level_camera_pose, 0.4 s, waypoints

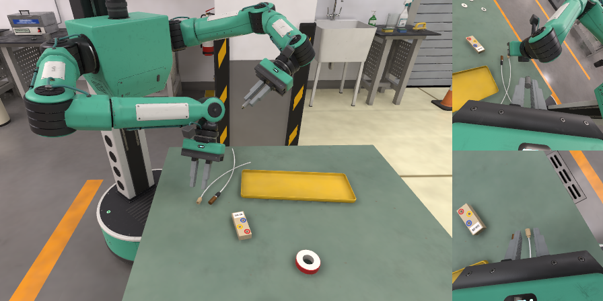R -82 505 605, -16 86 -48, -96 -1 29, 23. L 70 323 769, -71 57 -41, -67 -37 65, 12. Camera 1366, -1 55 84, 100 1 0
R480626401484586452404499529023 L517581442429557459433463565012

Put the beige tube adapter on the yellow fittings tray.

R479637400485587452404499529023 L517581442429557459433463565009
